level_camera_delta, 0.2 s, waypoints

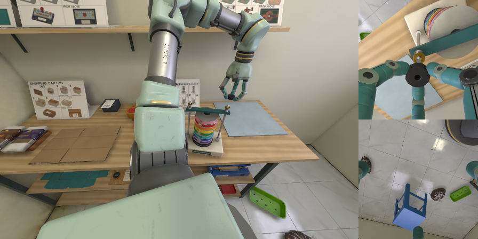R 393 326 -508, 1 100 0, 15 0 99, 140, tips 0 -79 146, 67 39 146, -68 39 147. L 237 277 481, 0 100 0, -100 0 1, 27, tips 0 21 146, 19 -11 146, -18 -10 146. Base. Head 74 41. Camera 646, 0 65 76, 100 0 0

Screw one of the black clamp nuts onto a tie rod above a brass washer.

R499499501500499500499t500500501i500500500m500500500 L499529502500500500486t500490496i485509492m515508492 B500500499 E499500
